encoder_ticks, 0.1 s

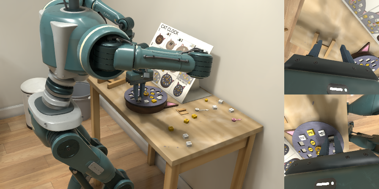R joints 84 30 -102 132 -104 83 14, 274 -75 852, 0 0 -100, -100 1 0, 17. L joints 103 55 -116 124 -92 73 -88, 367 214 878, -1 0 -100, 42 -91 0, 60. Torso joints 363. Base. Camera -382 -1105 1519, 48 74 -47, 85 -53 4
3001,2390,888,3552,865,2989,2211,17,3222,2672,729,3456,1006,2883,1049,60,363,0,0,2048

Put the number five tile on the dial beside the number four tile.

2987,2392,876,3545,844,2979,2209,10,3222,2672,729,3456,1006,2883,1049,60,363,0,0,2048
